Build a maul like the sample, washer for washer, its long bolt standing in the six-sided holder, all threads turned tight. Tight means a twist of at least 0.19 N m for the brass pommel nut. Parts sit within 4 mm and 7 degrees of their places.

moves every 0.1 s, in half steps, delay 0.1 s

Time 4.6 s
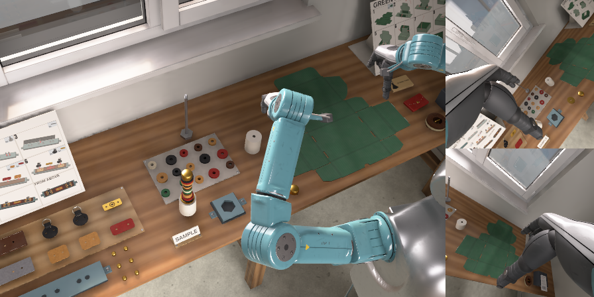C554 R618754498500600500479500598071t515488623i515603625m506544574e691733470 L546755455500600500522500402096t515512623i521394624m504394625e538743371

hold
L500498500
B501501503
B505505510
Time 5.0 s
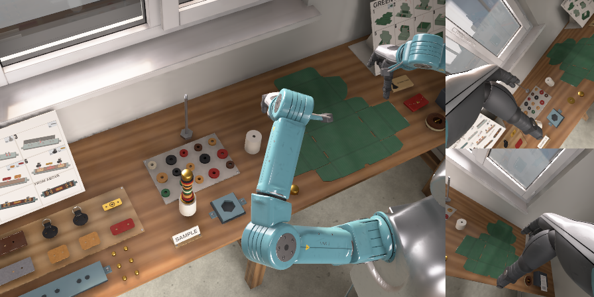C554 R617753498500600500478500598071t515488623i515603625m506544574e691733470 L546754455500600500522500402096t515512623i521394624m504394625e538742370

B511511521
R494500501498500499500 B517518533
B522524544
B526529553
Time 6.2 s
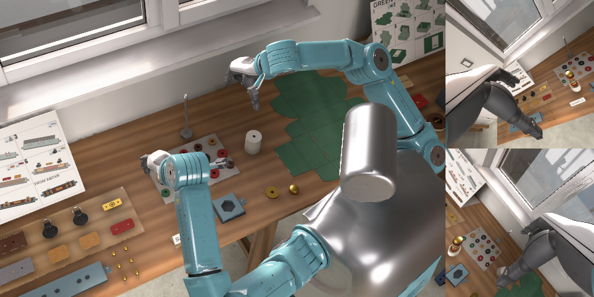C554 R515753477500600500432500573071t515488623i515603625m506544574e593733490 L476754404500600500568500427096t515512623i521394624m504394625e512743326

B531536567
B528532560
B525528551
B521523542
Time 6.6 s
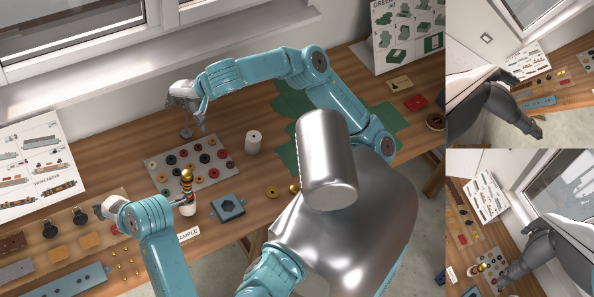C554 R484753457500600500419500559071t515488623i515603625m506544574e558733484 L459754378500600500581500441096t515512623i521394624m504394625e509743309

B515517532
B510510521
B505504509
hold
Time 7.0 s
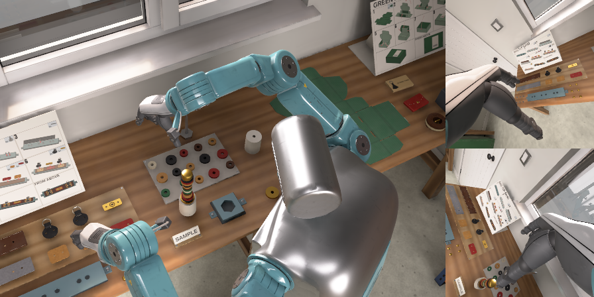C554 R474753448500600500416500554071t515488623i515603625m506544574e545733480 L454754367500600500585500447096t515512623i521394624m504394625e508743302

hold
hold
hold
hold
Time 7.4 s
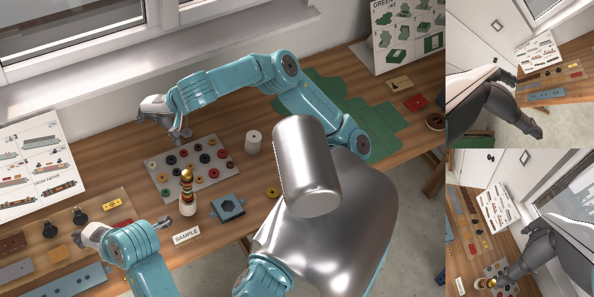C554 R474753448500600500416500554071t515488623i515603625m506544574e546733480 L454754368500600500585500447096t515512623i521394624m504394625e508742302

hold
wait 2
R498502499497500501500
R498506496493500500500
R494512494486502500500
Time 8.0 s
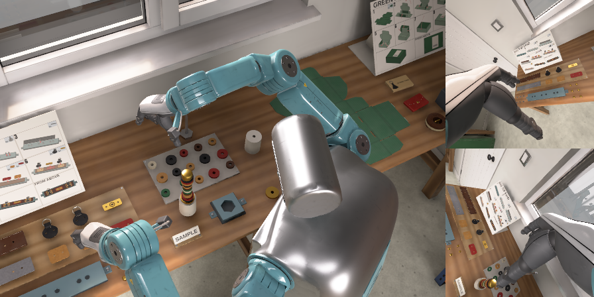C554 R474754448500600498416501554071t515488623i515603625m506544574e545733481 L454754368500600500585500447096t515512623i521394624m504394625e508742302

R491520487474504500500
R487528483464506501500
R487530480452508500500
R487530475442512498500
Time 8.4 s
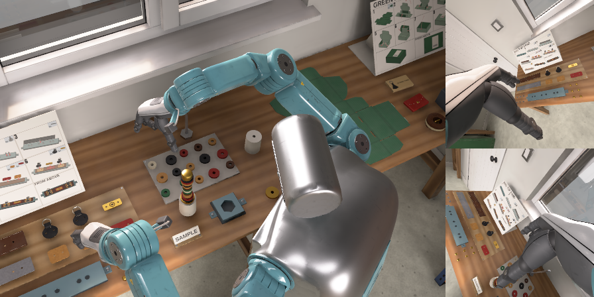C554 R472758444499597478417512555071t515488623i515603625m506544574e543739487 L454754368500600500585500447096t515512623i521394624m504394625e508742302

R489530472432516495500e493546552
R492526471424520492500e496554559
R494518475416526487500e496564562
R495510482408532477500e501578565
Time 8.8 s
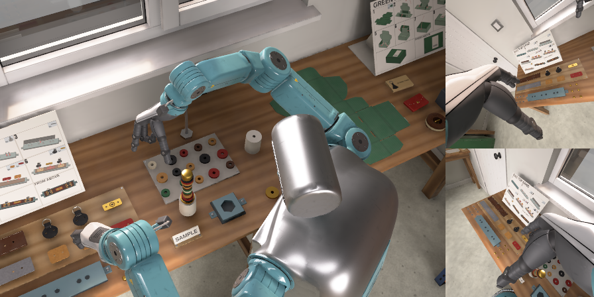C554 R470763437497574433426543551071t515488623i515603625m506544574e542750499 L454754368500600500585500447096t515512623i521394624m504394625e508743302

R497502493401536470500e505586567
R500494504396538462500
R499490523391540452500
R500486545387540443500
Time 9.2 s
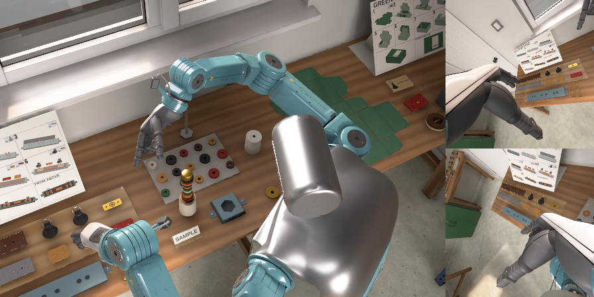C554 R469760435484513402452586519071t515488623i515603625m506544574e544769512 L454754368500600500585500447096t515512623i521394624m504394625e508743302

R501490565385540434500
R502496582384536429500
R504506598383532423500e564610541
R507520611382528420500e574606533
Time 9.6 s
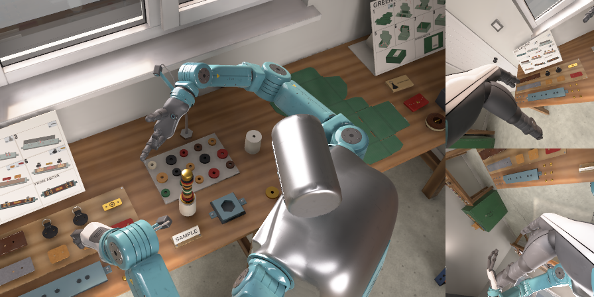C554 R468756450448453428494586449071t515488623i515603625m506544574e556792523 L454754368500600500585500447096t515512623i521394624m504394625e508743302

R515534618381522419500e583598527
R521546620381518419500e591588520
R525558618381514422500e596578513
R532568610382512428500e599566508
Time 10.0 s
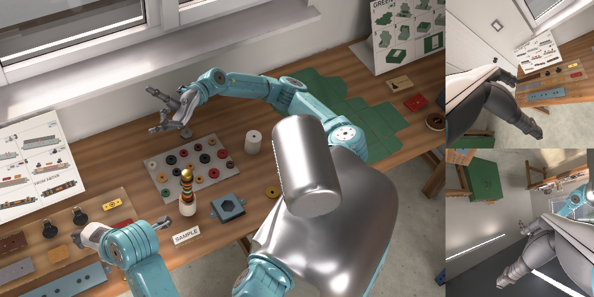C554 R470764477411458483513512402071t515488623i515603625m506544574e575810528 L454754368500600500584500447096t515512623i521394624m504394625e508742302

R540576601386510433500e599554504
R545578590389508439500
R548578578392508446500
R549578564397508449500
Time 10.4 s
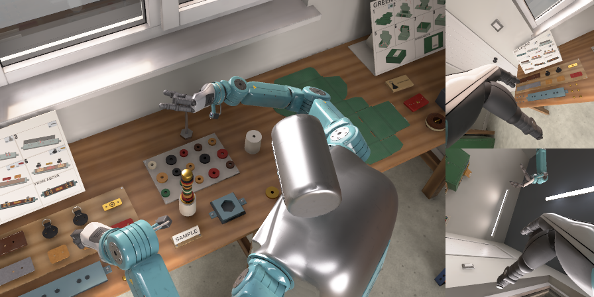C554 R478782499400504507492433426071t515488623i515603625m506544574e596819529 L454754368500600500585500447096t515512623i521394624m504394625e508743302

R549576553403508455500
R549572543411510460500e575502491
R547566534418512465500e568492494
R543558525427514470500e560484495
